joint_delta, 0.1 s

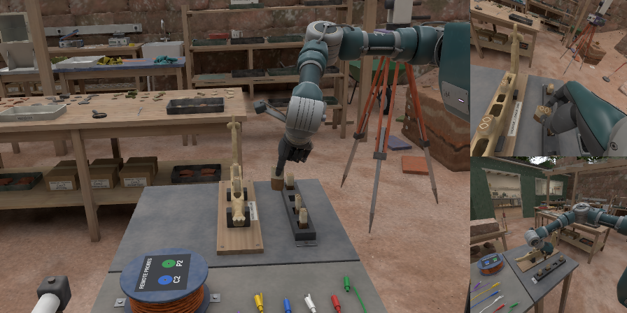R joints 96 -1 -114 79 -92 108 12, 527 21 146, 30 -12 -95, -29 -96 3, 6, tips 16 31 124, 16 59 125, 7 45 62, -10 42 56, -22 42 51. Torso joints 776. Base. Camera 598 1024 558, 4 -94 -35, -100 -3 -4

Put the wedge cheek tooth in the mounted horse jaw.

R534509482572418441380494t501511497i501490497m500500500r500500501l500500500 B500500500
